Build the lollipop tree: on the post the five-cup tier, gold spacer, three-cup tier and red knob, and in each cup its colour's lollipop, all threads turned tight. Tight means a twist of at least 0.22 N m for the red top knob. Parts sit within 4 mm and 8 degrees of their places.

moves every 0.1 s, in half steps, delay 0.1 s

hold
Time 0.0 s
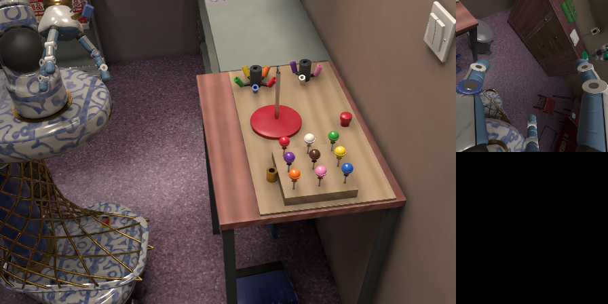C544 R413648468510567427412473462142t500418647i571541647m429541647e355602578

Re508504505
R500498500e521512516
Re528516520
hold
hold
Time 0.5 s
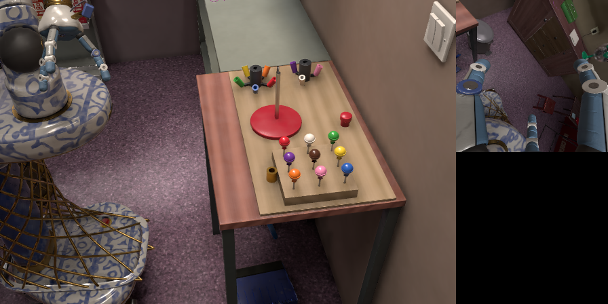C544 R413648469510567427411473462142t500418647i571541647m429541647e358604580

hold
B504500500
B511500500
B520500500
B529500500
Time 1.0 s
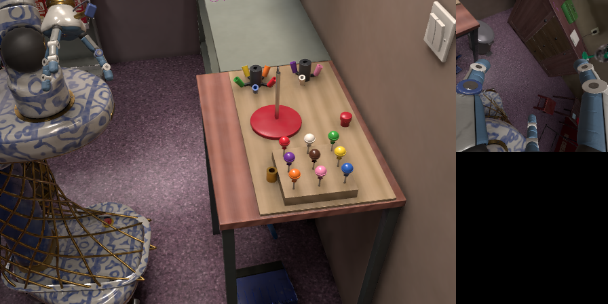C544 R415648469511567427412473462142t500418647i571541647m429541647e361604581

B536500500
B541500500
R502500500 B544500500
B545500500
B544500500
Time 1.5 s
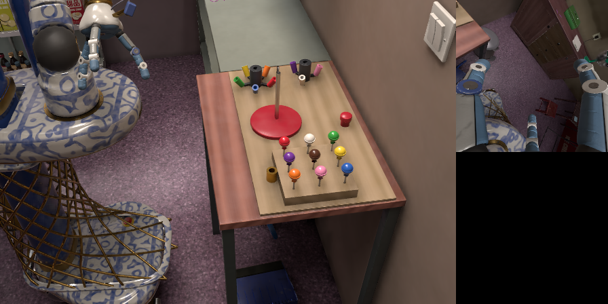C544 R437648469510567427412473462142t500418647i571541647m429541647e380604581

B541500500
B536500500
B530501500
B522501500
B513500500
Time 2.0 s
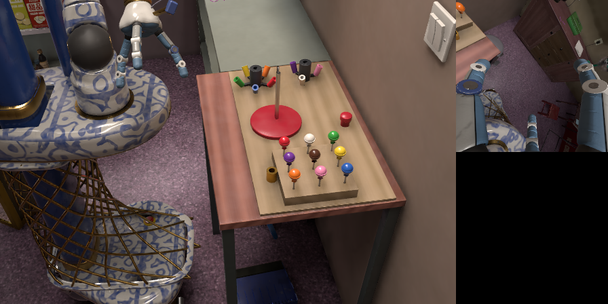C544 R457648469510567427412473462142t500418647i571541647m429541647e401604581

hold
hold
hold
hold
hold
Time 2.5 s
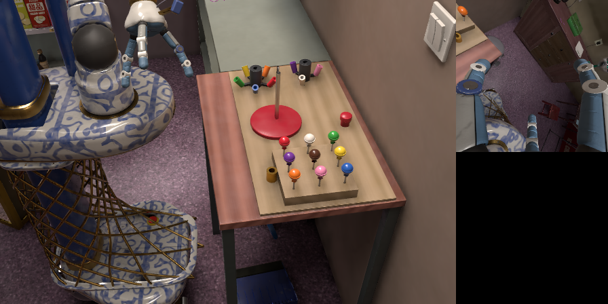C544 R458648469510567427412473462142t500418647i571541647m429541647e405604581

hold
hold
Re517510511
Re536522523
Re547528528
R502498500500498500500t500504500i496498500m504498500e542524522
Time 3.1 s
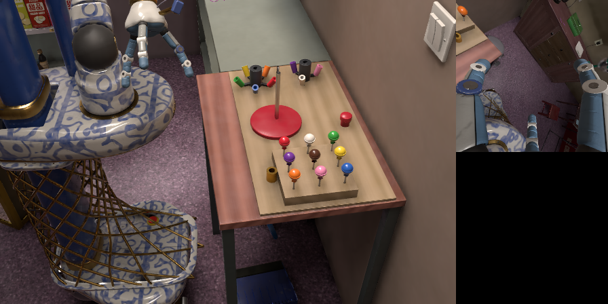C544 R458648469510567427412473462142t500418647i571541647m429541647e408607584

R506498499502496502500t500510500i492495500m508495500
R512496501502492502500t500512500i490494500m510494500
R520494500504486504500t500510500i491495500m509495500
R530492501507478507500t500507500i491495500m509495500
R540490503509472509500t500505500i491495500m509495500
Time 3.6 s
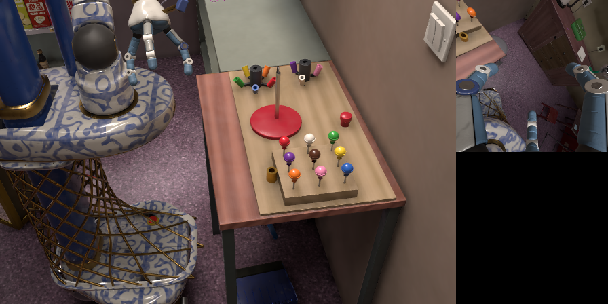C544 R462647470514570430416471454120t500432647i559534647m441534647e412607585

R547490504509466509500t500505500i491495500m509495500
R549492506509464511500t500506500i491495500m509495500
R553494506509464511500t500507500i491495500m509495500
R555498505509464511500t500508500i490494500m510494500e495458446
R553500508509464511500t500508500i490494500m510494500e512468455
